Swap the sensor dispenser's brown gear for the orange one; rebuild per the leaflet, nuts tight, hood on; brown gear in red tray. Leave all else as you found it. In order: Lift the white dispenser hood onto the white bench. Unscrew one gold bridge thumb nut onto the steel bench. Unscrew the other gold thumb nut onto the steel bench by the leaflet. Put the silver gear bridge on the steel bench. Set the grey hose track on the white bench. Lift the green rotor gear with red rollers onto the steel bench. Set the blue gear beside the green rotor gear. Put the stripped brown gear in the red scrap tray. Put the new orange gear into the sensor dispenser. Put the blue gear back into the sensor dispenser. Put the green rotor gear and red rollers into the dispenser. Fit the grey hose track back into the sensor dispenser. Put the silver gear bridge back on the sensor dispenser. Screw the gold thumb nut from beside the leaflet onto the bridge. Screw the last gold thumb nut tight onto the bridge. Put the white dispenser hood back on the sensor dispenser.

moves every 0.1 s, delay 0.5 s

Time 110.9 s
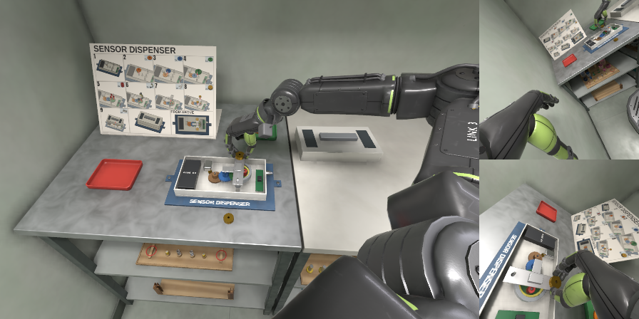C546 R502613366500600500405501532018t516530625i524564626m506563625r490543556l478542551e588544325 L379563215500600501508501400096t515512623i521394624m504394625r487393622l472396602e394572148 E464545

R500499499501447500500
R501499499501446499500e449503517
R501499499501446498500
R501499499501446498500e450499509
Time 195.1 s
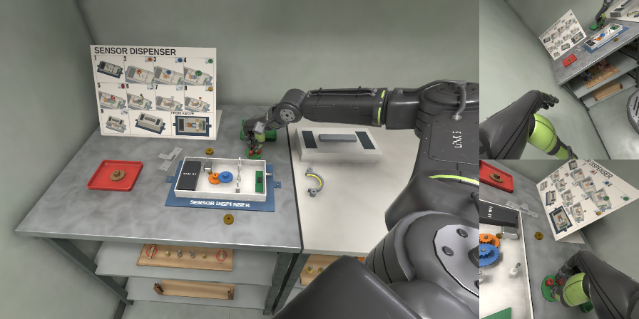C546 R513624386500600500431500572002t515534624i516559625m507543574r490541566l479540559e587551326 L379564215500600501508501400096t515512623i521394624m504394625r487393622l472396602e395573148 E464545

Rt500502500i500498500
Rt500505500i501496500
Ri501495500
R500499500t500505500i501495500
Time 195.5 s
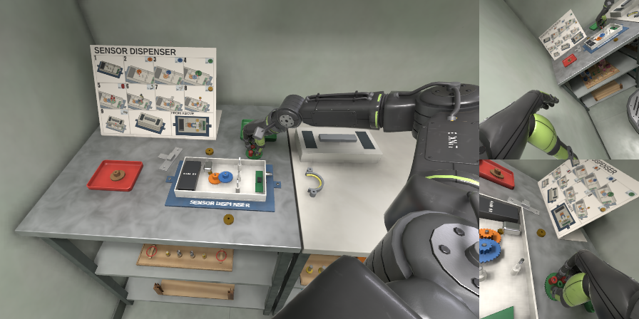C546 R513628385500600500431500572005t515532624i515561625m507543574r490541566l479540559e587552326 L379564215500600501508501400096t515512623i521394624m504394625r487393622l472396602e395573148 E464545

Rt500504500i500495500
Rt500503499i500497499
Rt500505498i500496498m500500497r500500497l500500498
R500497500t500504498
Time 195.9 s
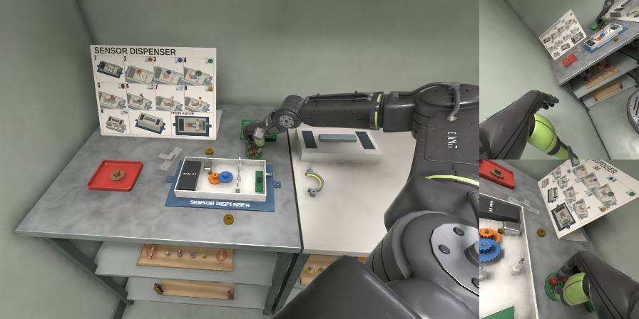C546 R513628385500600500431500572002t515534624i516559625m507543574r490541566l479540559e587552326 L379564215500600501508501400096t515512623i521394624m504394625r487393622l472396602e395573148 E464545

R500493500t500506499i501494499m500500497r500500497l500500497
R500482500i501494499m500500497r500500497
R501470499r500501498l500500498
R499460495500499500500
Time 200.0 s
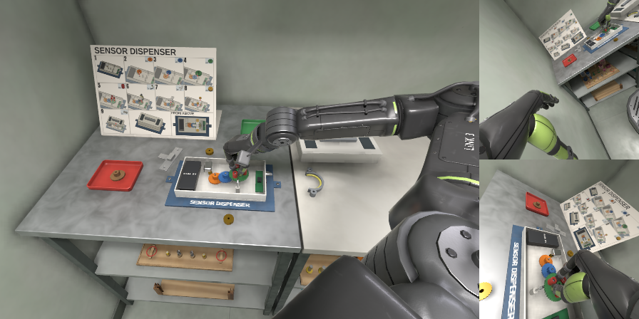C546 R500618355500600500424500565000t515538625i516556626m507544567r490542560l478541554e591550324 L379564215500600501508501400096t515512623i521394624m504394625r487393622l472396602e395573148 E464545

Rt500499500i500499500
R500499499t500498500i500502500
Rt500496500i500504500
R500498500t500493499i499508499m500500502r500499502l500499501
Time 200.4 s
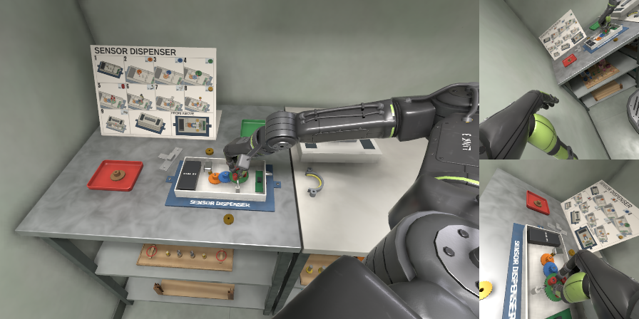C545 R500620355500600500424500565000t516538625i516556626m507544567r490542560l478541554e590551324 L379564215500600501508501400096t515512623i521394624m504394625r487393622l472396602e395573148 E464545

R500496500t500495499r500498503l500500502
R500487500t500498500i499503500m500500502r500499505l500500502
R500479500m500500502l500500502
R500477500i500499500m500500502r500500502
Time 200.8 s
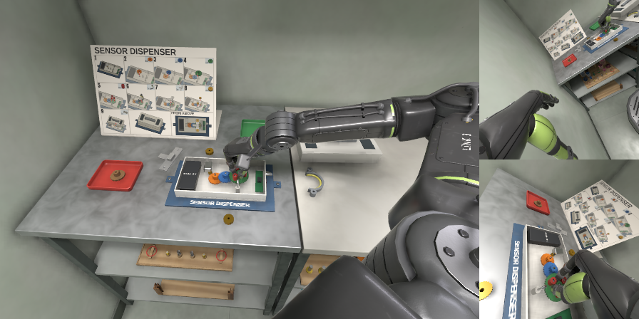C546 R500620354500600500424500565000t515536625i516556626m507544567r490542560l478541554e590551324 L379564215500600501508501400096t515512623i521394624m504394625r487393622l472396602e395573148 E464545

R501480500t500501500m500500502r500500502l500500502
R501488500m499500502r500500501
R500495500m499500502
Rm500500502l501499501
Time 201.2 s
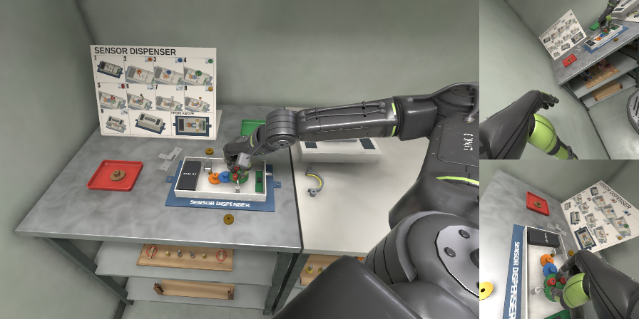C546 R500619354500600500424500565008t515530624i515563625m507544569r490540562l478541555e591550323 L379564215500600501508501400096t515512623i521394624m504394625r487393622l472396602e395573148 E464545

hold
hold
hold
Rt500499500i500502500m500500501
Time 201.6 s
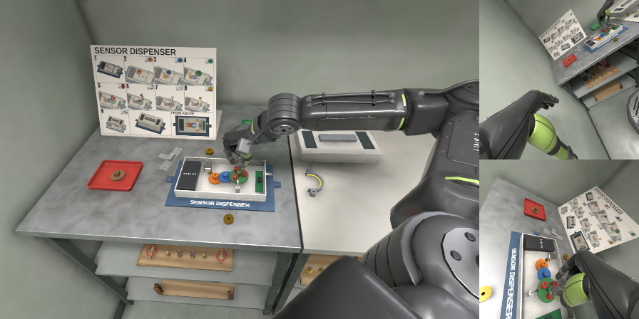C546 R500610354500600500424500565007t515531625i515562626m507543572r490540566l478540558e592549323 L379564215500600501508501400096t515512623i521394624m504394625r487393622l472396602e395573148 E464545

Rt499490502i500513502m499501512
Rt499475502i502527502m498511532
Rt500464499i505535499m497537546
Rt501468497i504527497m500557536
Ri506516497m502545516
Rm503528502
Rm501511499
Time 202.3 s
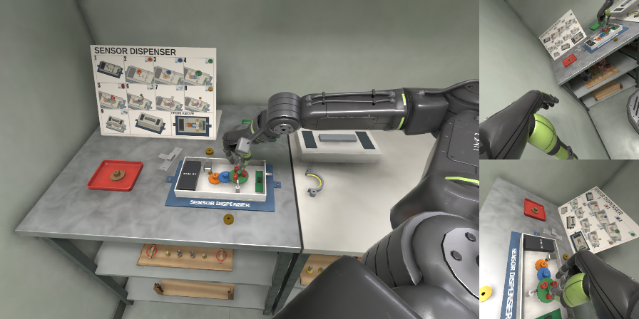C546 R500610354500600500424500565008t515530625i515564626m507543575r490540566l479539559e592549323 L379564215500600501508501400096t515512623i521394624m504394625r487393622l472396602e395573148 E464545

hold
Rt500504501i501498501m500498500
R507498501500505500500t500516501i500488501m500488500
R515496502500512500500m500488500
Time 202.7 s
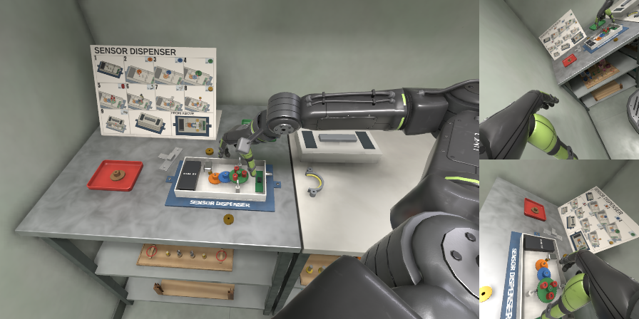C546 R500610354500600500424500565088t515492624i520602625m504589626r490540566l479539559e592549323 L379564215500600501508501400096t515512623i521394624m504394625r487393622l472396602e395573148 E464545

R523496503500518500500t500512500i500490499m500488500
R528498503500521500500t500511500i500491499m500488500
R531499503500523500500t500514500i500490500m500488500
R531499503499524500500t500513500i500488500m500488500
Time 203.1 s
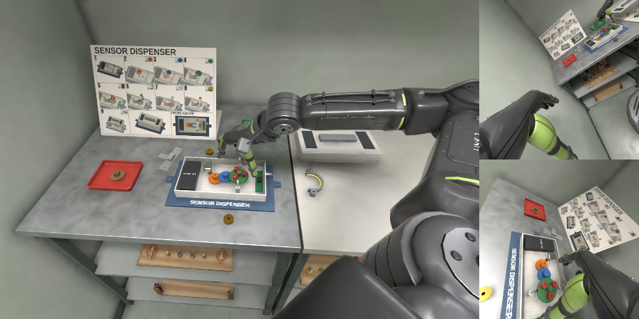C546 R500610354500600500424500565096t515489623i524604625m506606625r490540566l479539559e592549323 L379564215500600501508501400096t515512623i521394624m504394625r487393622l472396602e395573148 E464545

R530499503499523500500t500510500i500488500m500488500
R530499503500523500500t500509500i500488500m500488500
R531499504500524500500t500509500i500488500m500488500
R531499504500524500500t500510500i500488500m500488500
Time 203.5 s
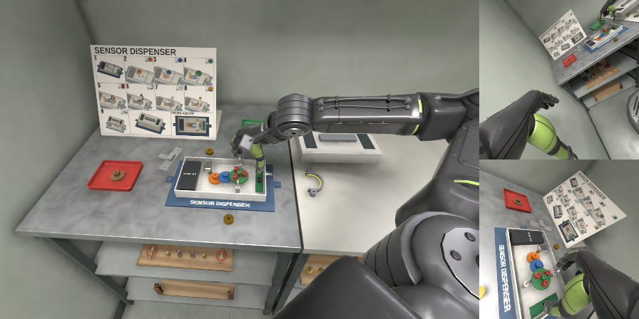C546 R509608355500600500442500581066t515507625i523588625m506589625r490540566l479539559e597550318 L379564215500600501508501400096t515512623i521394624m504394625r487393622l472396602e395573148 E464545

R531499504499524499500t500503499i500497499m500497499
R530499503499523499500i500498500m500498500
R530499503500523500500t500504499i500497499m500497499
R530499504500524500500t501515496i499491498m500491497r500500498l500500499
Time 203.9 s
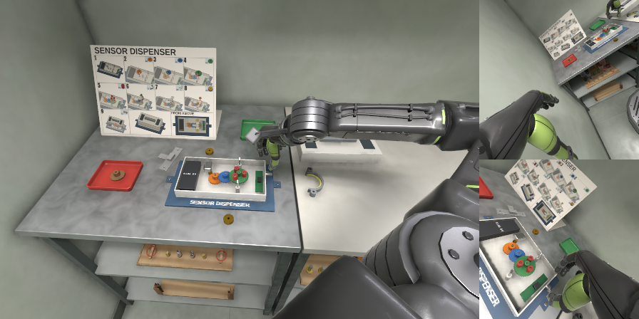C546 R522608356500600500474500597036t515522625i523573625m506573625r490540566l479539559e603550312 L379564215500600501508501400096t515512623i521394624m504394625r487393622l472396602e395573148 E464545

R530499504499524500500t502524492i498488496m499488495r500500497l500500497
R530499504499523499500t500496501i500503501m500502501r500500501l500500501
R530502504500523499500t500498501i500501501m500501501r500500501l501500501e503503495
R528507503500522500500t499489504i501505502m501506503r500500502l500500502e502503495
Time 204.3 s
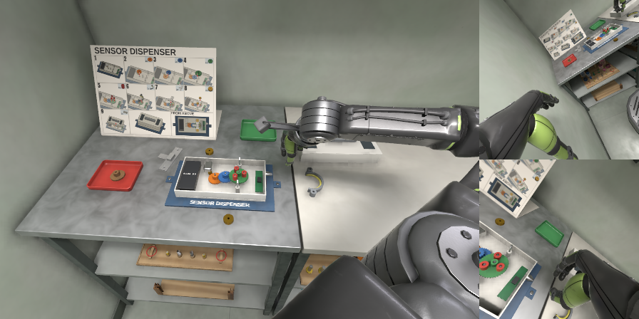C546 R536608358500600500510500599021t515529624i523564625m506565625r490540566l479539559e606551308 L379564215500600501508501400096t515512623i521394624m504394625r487393622l472396602e394573148 E464545

R522515502499517500500i501502501e501502498
R515522503499512500500
R508528502500507499500
R503528501
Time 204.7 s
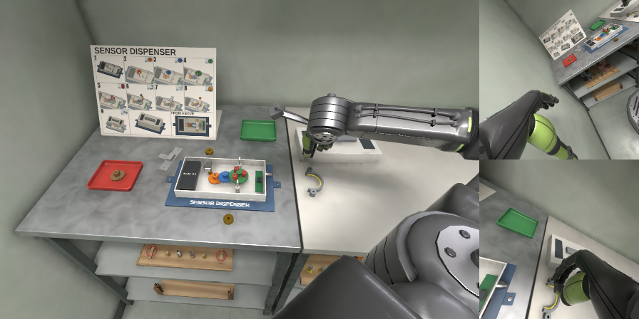C546 R549607359500600500544500590000t516544620i522556623m506555622r490540564l478539558e608551305 L379564215500600501508501400096t515512623i521394624m504394625r487393622l472396602e394573148 E464545

R500522500500501500500
R499515500
R500508500
R500502500
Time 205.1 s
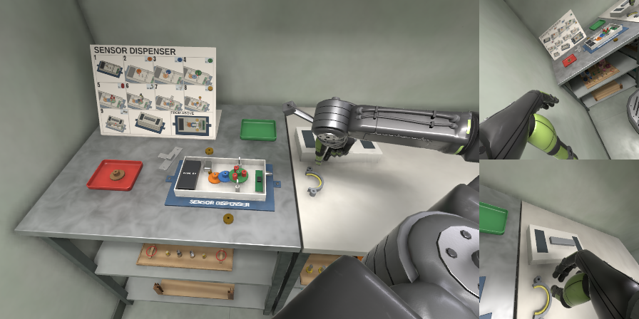C545 R559613360499600500567500575012t515533624i524561625m507561625r490540566l478539559e608551304 L379563215500600501508501400096t515512623i521394624m504394625r487393622l472396602e394573149 E464545

hold
hold
hold
hold
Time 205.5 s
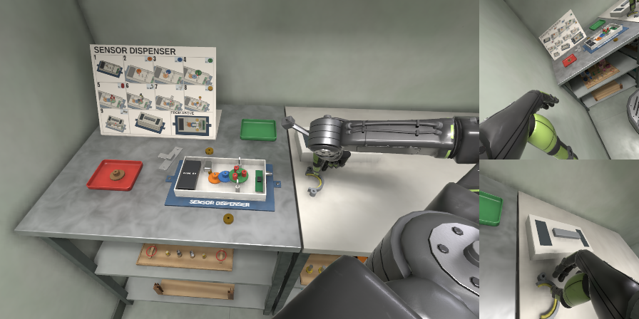C546 R560622360500600500569500573013t515533624i524561625m507561625r490540566l478539559e606551307 L379563215500600501508501400096t515512623i521394624m504394625r487393622l472396602e394573148 E464545

hold
hold
R499500501
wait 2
R499502501500499500500
R498504502
R498506502500499500500
R499508501
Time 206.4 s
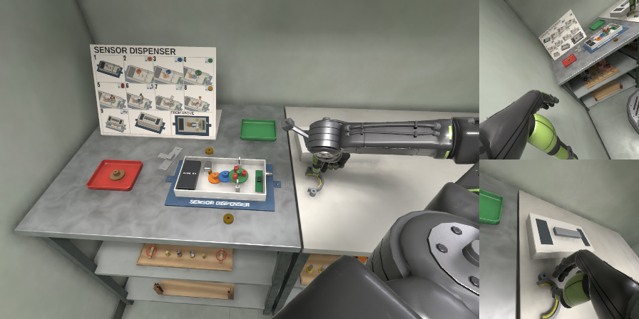C546 R560623360500600500569500573013t515533624i524561625m507561625r490540566l478539559e606551307 L379563215500600501508501400096t515512623i521394624m504394625r487393622l472396602e394573148 E464545

R500508500
R500507500
R500504501
hold
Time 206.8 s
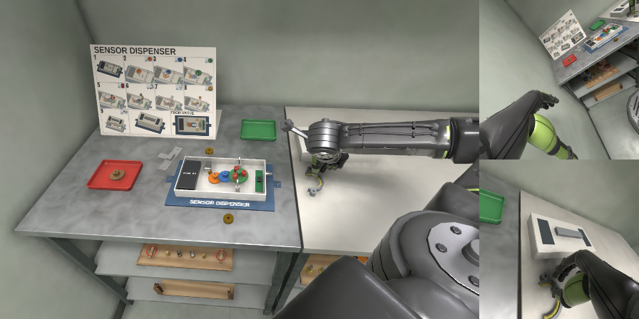C546 R560625360500600500568500573013t515533624i524561625m507561625r490540566l478539559e606551308 L379563215500600501508501400096t515512623i521394624m504394625r487393622l472396602e394573148 E464545

hold
hold
Rt500504500i500495500m500495500
hold
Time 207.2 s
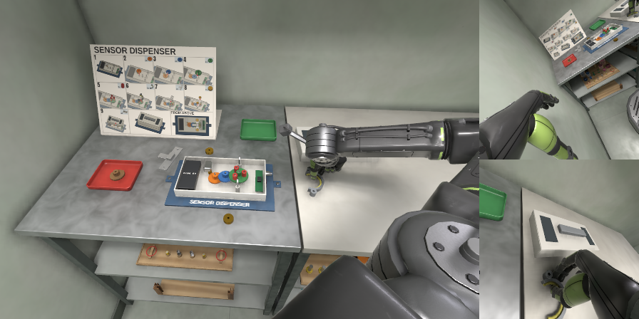C546 R560628360500600500568500574013t515533624i524561625m507561625r490540566l478539559e605551309 L379563215500600501508501400096t515512623i521394624m504394625r487393622l472396602e394573148 E464545

Rt500504500i500495500m500495500
Rt500499500i500498500m500499500
Rt500506498i499497499m499497498r500500499
Rt501513496i499495498m499495497r500500497l501500498
Rt502517494i499493497m499493497
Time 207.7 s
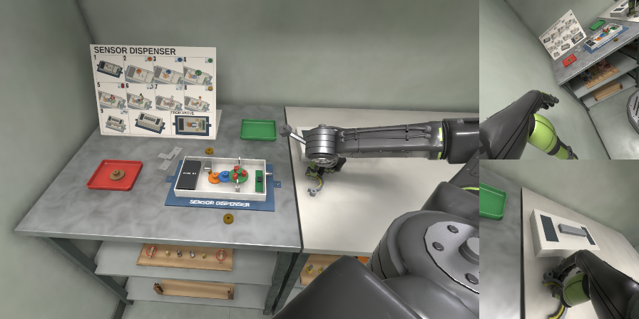C546 R560628361500600500568500574011t515534624i524560625m507560625r490540566l478539559e605551309 L379563215500600501508501400096t515512623i521394624m504394625r487393622l472396602e394573148 E464545

Rr500500497l501501497
R500498500i498492497m500493497r500500497
R500494500t501514495r500500497l500500498
R500484500r500500497l500500498
R500472500
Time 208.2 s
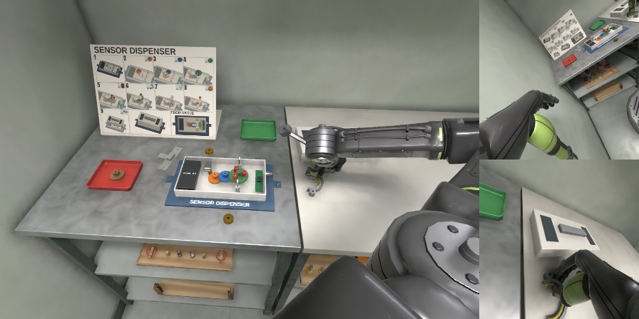C546 R560628361500600500568500574006t515535624i524556626m506557625r490540565l478539559e605551309 L379563215500600501508501400096t515512623i521394624m504394625r487393622l472396602e394573148 E464545

R495462500r500501497l500501498
R488456500
R475463500l500501498
R460479501499499499500r500501498l500501498
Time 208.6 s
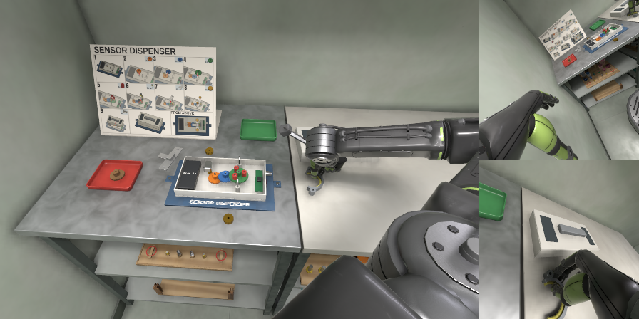C546 R560627361500600500568500574005t515537624i524557625m506557625r490540561l479540556e605551309 L379563215500600501508501400096t515512623i521394624m504394625r487393622l472396602e394573148 E464545

R450493501e465492540 Le500500501
R447499501
R447500502500499500500r499502499
R448503500
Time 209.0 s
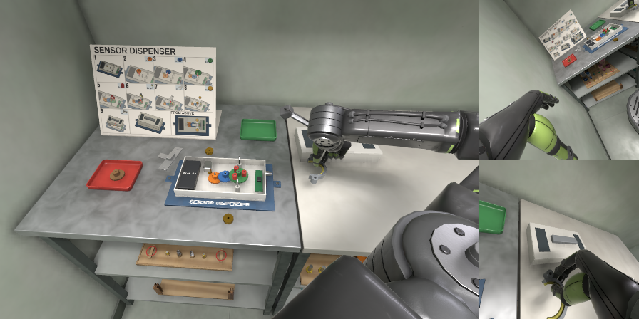C545 R557612361500600501568500574005t515536624i524557625m506557625r490541558l478541553e606551307 L379563215500600501508501400096t515512623i521394624m504394625r487393622l472396602e394573149 E464545

R448501500
R449501500
R456503500500499501500
R470506500e471499510
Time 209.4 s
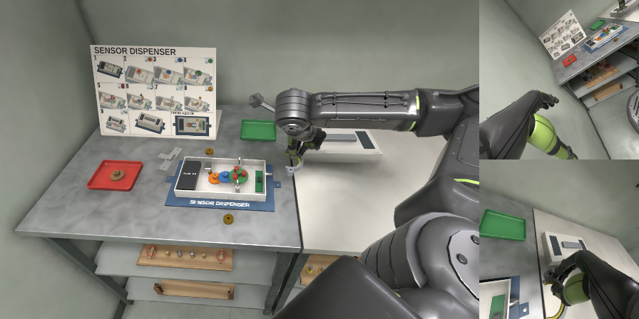C546 R541607361500600500567500574005t515536624i524557625m506557625r490542556l478542551e593548322 L379563215500600501508501400096t515512623i521394624m504394625r487393622l472396602e394573149 E464545

R484506500
hold
hold
hold
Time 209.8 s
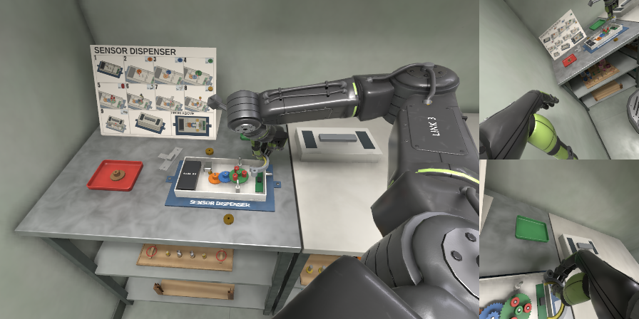C546 R515608362501600500566500575005t515536624i524557625m506557625r490543556l478542551e572547335 L379564215500600501508501400096t515512623i521394624m504394625r487393622l472396602e394573148 E464545

hold
hold
hold
hold
